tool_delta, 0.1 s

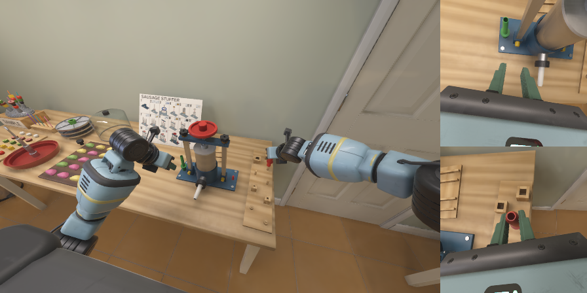R 250 485 515, -3 74 67, 100 0 3, 19. L -198 426 391, 18 88 44, 93 -1 -36, 29. Base. Head 14 40. Camera 1365, 0 64 77, 100 0 0

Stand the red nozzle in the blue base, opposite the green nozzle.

R506473482500500500481 L500500500 B500500500
